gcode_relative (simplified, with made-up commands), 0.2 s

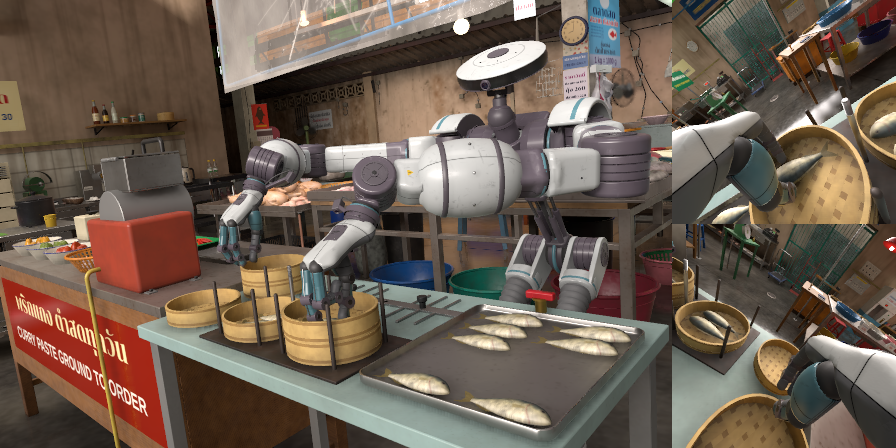R 832 -365 113, -1 1 -100, 100 -1 -1, 18, tips 22 39 154, 30 77 154, 6 77 154. L 981 85 77, 7 3 -100, -100 0 -7, 20, tips 21 -30 153, 23 -87 155, 8 -54 90. Base. Camera 1598 749 379, -69 -71 -15, -70 71 -11

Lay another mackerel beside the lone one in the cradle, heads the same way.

T1 G91 G1 X0.0 Y0.0 Z0.0 A0.0 B0.0 C0.0 S18.0
T2 G91 G1 X0.0 Y0.0 Z10.0 A0.0 B0.0 C0.0 S21.0
T2 M100 (middle) 0.2 0.1 0.7
